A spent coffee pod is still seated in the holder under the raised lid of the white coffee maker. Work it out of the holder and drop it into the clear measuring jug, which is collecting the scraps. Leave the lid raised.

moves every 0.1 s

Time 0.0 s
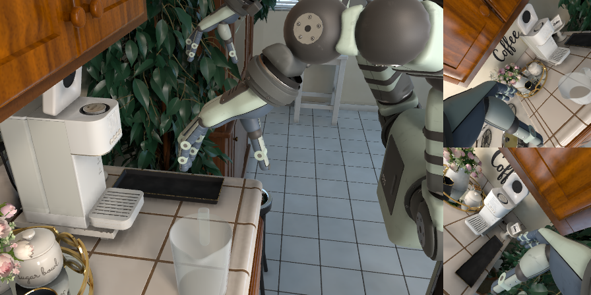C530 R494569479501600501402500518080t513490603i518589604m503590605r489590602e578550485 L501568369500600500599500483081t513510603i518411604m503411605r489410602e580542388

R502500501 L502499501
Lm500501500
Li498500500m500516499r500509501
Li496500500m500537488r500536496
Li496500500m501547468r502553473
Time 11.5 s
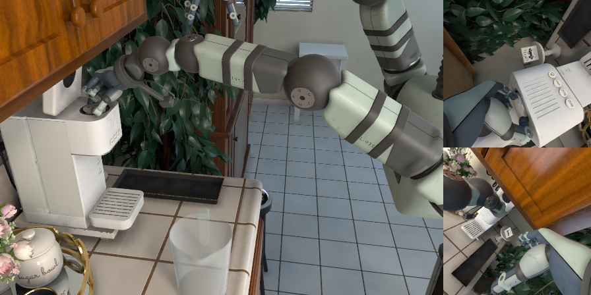C530 R494549479501600500402501518080t513490603i518589604m503590605r489590602e578530484 L431587451432567469543501410024t512486590i513435591m505463560r492465553e537558412

L503501501
L503501502
L504500502t502495500i500504500m500500499
L504499502t502494499m500500498r500500499
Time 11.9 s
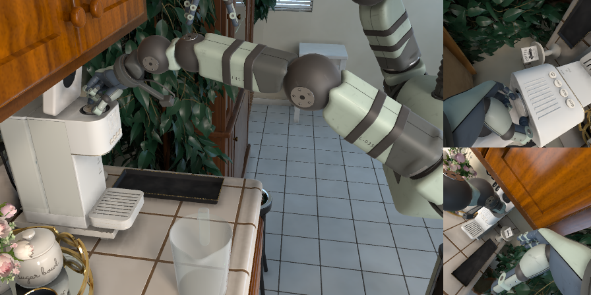C530 R494549479501600501402501518080t513490603i518589604m503590605r489590602e578530484 L431587451433567468543500410024t512486590i513435591m505463560r492465553e537558412

L504498502t502493499i500505499
Lt502492498i501506498
Lt502491498i501507498m500500499r500500499
Li501508498
Lt502490498m500500499r500500499
Lt502489497i501509497m500500499
L504498502
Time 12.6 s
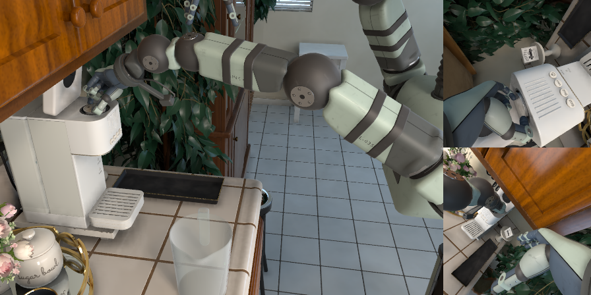C530 R494549479501600501402501518080t513490603i518589604m503590605r489590602e578530484 L432586451433567468543500410023t512485591i513436592m505463557r492465551e537558412

Lt502488497i501511497m500500499r500500499
Lt502487496i502511496
hold
Lt502485496i502513496m500500499r500499499
hold
Lt502484495i502514495m500499498
L504498502
Lt503483494i503516494r500500499
Lt503482493i503517493
L505498503
L505497503t503480492i503518492m500500499r500500499
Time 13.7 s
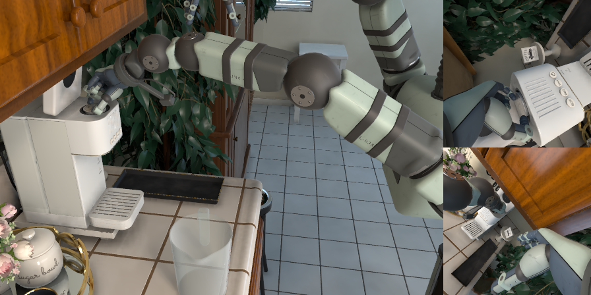C530 R494549479501600501402501518080t513490603i518589604m503590605r489590602e578530484 L432586451433567468543500410023t513485591i513435592m505462554r492464548e537557412

L506496503
L506494504
L506494504
L506494503
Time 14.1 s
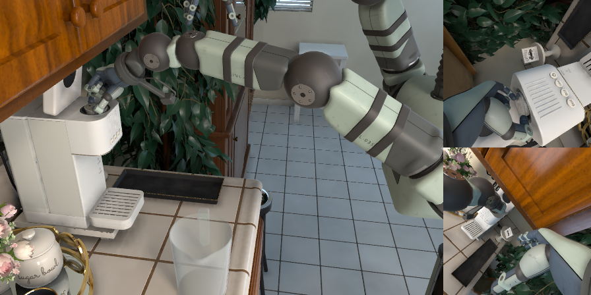C530 R494549478501600501402501518080t513490603i518589604m503590605r489590602e578530484 L432586452433567468543500410023t513484591i513435592m505462553r492464548e537557412

L507492504
L507491504
L508491504
L508490504
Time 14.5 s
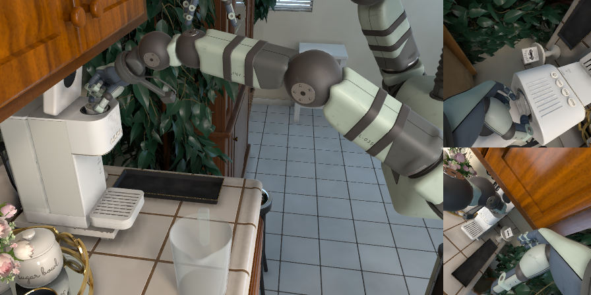C530 R494550478501600501402501518080t513490603i518589604m503590605r489590602e578530484 L432585452433567468543499410023t514484592i513436592m505462553r492464548e538556412

L508490504
L508489504
L508488504
L508487504
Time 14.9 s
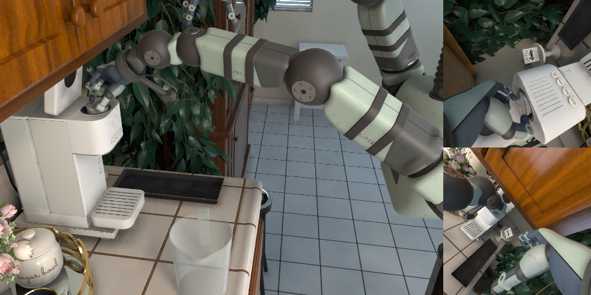C530 R494550478501600501402501518080t513490603i518589604m503590605r489590602e578530484 L433585452433567468543499410023t514484592i513436592m505462553r492464548e538555412

L508488504t501480492i504519492m500500499r499499499
hold
hold
hold
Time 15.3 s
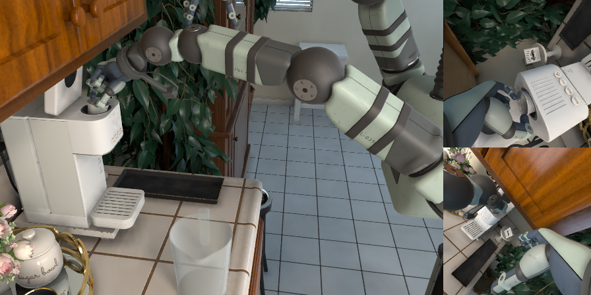C530 R494549479501600501402501518080t513490603i518589604m503590605r489590602e578530484 L433583452433567468543500410022t514483592i515435593m505462552r491463547e539555412

hold
L504499500500500500500
hold
hold
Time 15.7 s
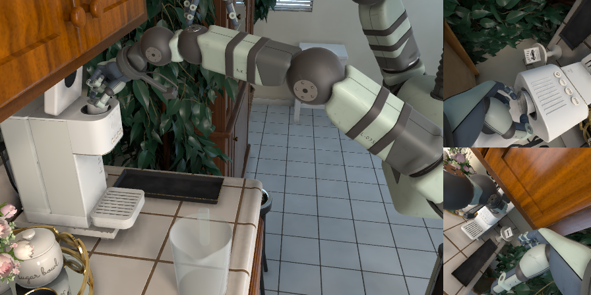C530 R494549479501600501402501518080t513490603i518589604m503590605r489590602e578530484 L433583452433567468543500410022t514483592i515435593m505462552r491463547e538555412

hold
L503499500
hold
hold
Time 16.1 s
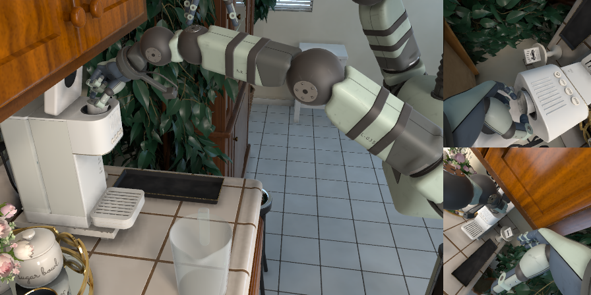C530 R494549479501600500402501518080t513490603i518589604m503590605r489590602e578530484 L433583452433567468543500410022t514483592i515435593m505462552r491463547e538556412

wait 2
Lt500490497i501511496
Lt500501500i500501500
Li500499500
L503499499t500501500
Lt500501500i500498500
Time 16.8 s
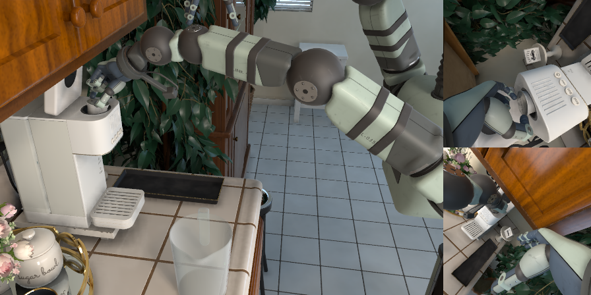C530 R494549479501600500402501517080t513490603i518589604m503590605r489590602e578530484 L433583452433567468543500410023t513484592i514434593m505462552r491463547e538556412

L502500499t500502500i500498500
Lt499505500i500495500m500500501r500500501
Lt499509502i499493503m500501505r500501504
Li499495502r501502505
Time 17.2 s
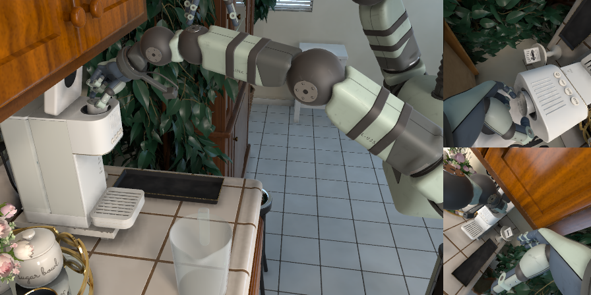C530 R494549479501600500402501518080t513490603i518589604m503590605r489590602e578530484 L433583452433567468543500410030t513489592i514429594m505463554r491464548e538556412

Li499498500m500500505r501502506
Li499501499m500500505r500501505
Lm500500504r500501503
L503501501m500500503
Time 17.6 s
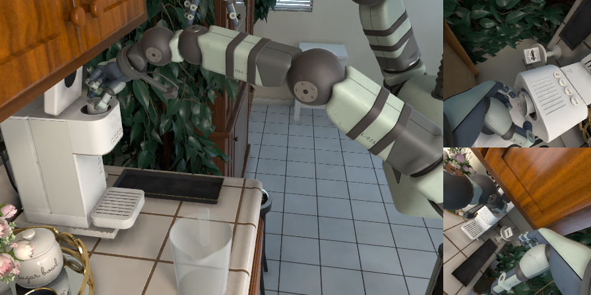C530 R494549479501600500402501518080t513490603i518589604m503590605r489590602e578530484 L433583452433567468543500410035t512493594i513428594m505463561r491466555e538556412

L505504503r500500501
L505507503
L503509501500500501500
L502508500
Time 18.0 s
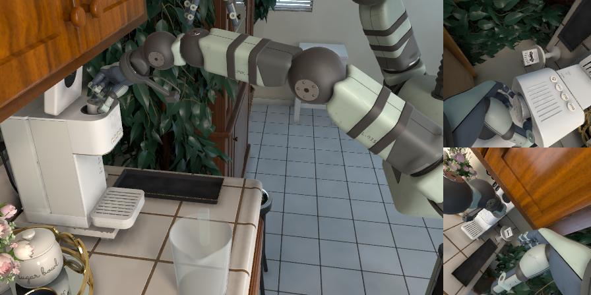C530 R494549479501600500402501518080t513490603i518589604m503590605r489590602e578530484 L434586453433567468543500410035t512493594i513428594m505463562r492466555e538555412

hold
Lt502500500
hold
Lt502498497i501504497
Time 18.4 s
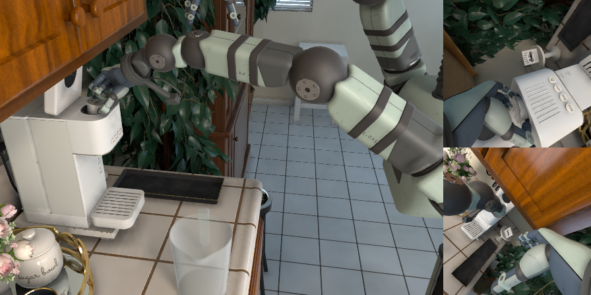C530 R494549479501600500402501518080t513490603i518589604m503590605r489590602e578530484 L434586453432567468543500410035t511493593i512428594m505463562r492466555e538555412

Lt502494497i501507497
L502503500t503491498i501510498
L502502500t503489499i501511500
Lt502492500i502512500
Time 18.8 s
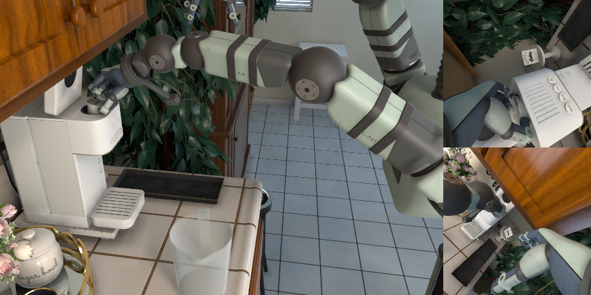C530 R494549479501600500402501518080t513490603i518589604m503590605r489590602e578530484 L434587453433567468543500410024t512486591i513437592m505463562r492466555e538555412

Lt501498499i500500499
Lt501496499i501502498m500500498r500500497
Lt501493498i501505497m500500497
hold
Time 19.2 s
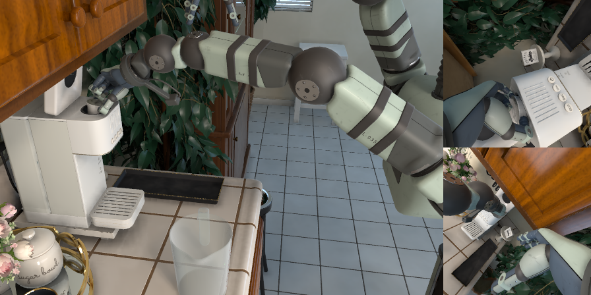C530 R494549479501600500402501518080t513490603i518589604m503590605r489590602e578530484 L434587453433567468543500410023t512485590i513436591m505463560r492466553e538555412

Lt502491499i501508498m500500497r500500498
Lr500500498
hold
Lt502492498i501508498m500500497r500500498
hold
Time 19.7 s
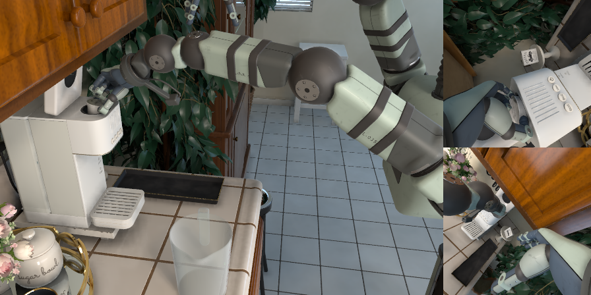C530 R494549479501600500402501518080t513490603i518589604m503590605r489590602e578530484 L434587453433567468543500410022t512485590i513436591m505463556r492466550e538555412

L502499500r500499498
L502497501m500500498r500499498
L502495501
L502493500i501507498m500499498r500499498
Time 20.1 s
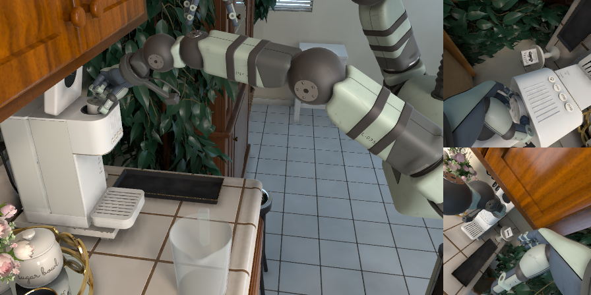C530 R494550479501600500402501518080t513490603i518589604m503590605r489590602e578530484 L434587453433567468543499410023t514485590i514437591m506463554r492465548e538555412

L503491500i501508498
L504489500r500499499
L504488501t499491498
L504488501
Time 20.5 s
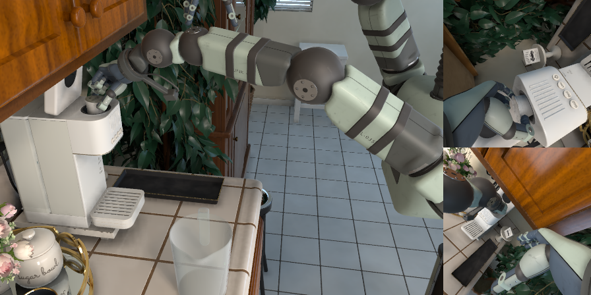C530 R494550479501600501402501518080t513490603i518589604m503590605r489590602e578530484 L433584453433567468543500410023t515485591i514437592m505462553r492464547e539555412

L505488501
L504489500
L505487501
L505487501500500501500
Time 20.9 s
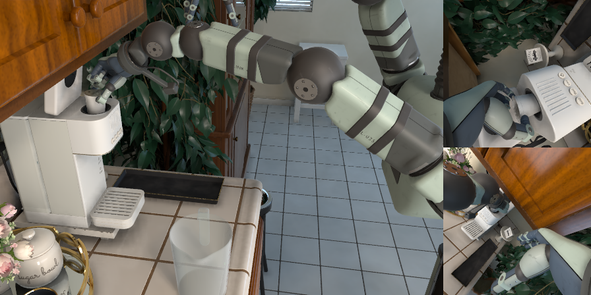C530 R494549479501600501402501518080t513490603i518589604m503590605r489590602e578530484 L434581453433567468543500410023t515485591i514437592m505462553r492464547e539555413

L506487500499500504500
L508493499497500506500
L508498498496500507500t500493499i501506498
L509499498496500506500t500495499i501504499
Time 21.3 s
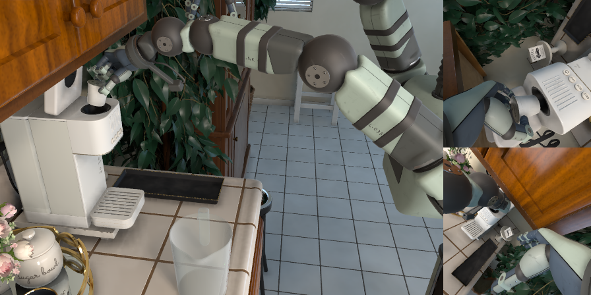C530 R495549479501600500402501518080t513490603i518589604m503590605r489590602e578530484 L436576453427559466542500409023t513485591i513437592m505462553r492464547e542551412

L510499497497500506500t500496499i501503499m500500501r500500501
L514498497498500505500
L517497497499500503500r500501501
L520497497499500502500m500501501
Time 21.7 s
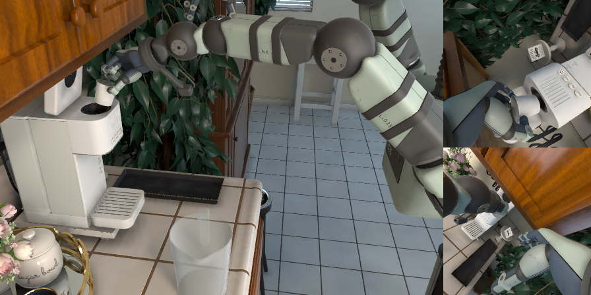C530 R494549479501600500402501517080t513490603i518589604m503590605r489590602e578530484 L441576452423553464542500409023t513485590i514436592m505462554r492464548e547543410

L523498496
L526499495
L529500493e515483486
L532503489
